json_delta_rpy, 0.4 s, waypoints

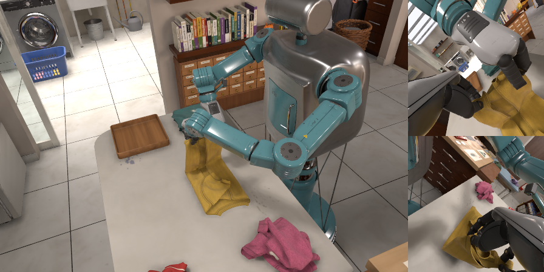R 422 11 169, 0 -19 -98, 2 98 -19, 0, tips 15 46 122, 25 51 124, 4 54 124. L 523 15 170, 1 -18 -98, -7 98 -18, 1, tips 15 -42 122, 19 -59 125, 5 -57 124. Base. Camera 758 908 899, -24 -76 -61, -93 35 -7

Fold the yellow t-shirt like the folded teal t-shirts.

{"right": {"position": {"x": -0.4, "y": 11.1, "z": 0.1}, "rotation": {"roll": -0.6, "pitch": 0.1, "yaw": 0.0}, "thumb": {"thumb_x": 4.1, "thumb_y": 22.8, "thumb_z": -11.9}, "index": {"index_x": -5.7, "index_y": -12.7, "index_z": -6.8}, "middle": {"middle_x": 0.7, "middle_y": -7.9, "middle_z": -4.0}}, "left": {"position": {"x": -0.4, "y": 10.5, "z": 0.6}, "rotation": {"roll": -0.7, "pitch": 0.1, "yaw": 0.0}, "grip": 0.00, "thumb": {"thumb_x": 3.2, "thumb_y": -22.8, "thumb_z": -11.0}, "index": {"index_x": 0.5, "index_y": 19.1, "index_z": -7.9}, "middle": {"middle_x": 0.1, "middle_y": 7.2, "middle_z": -3.2}}, "base": {"forward": -0.1, "left": 0.0, "turn_left": 0.0}}
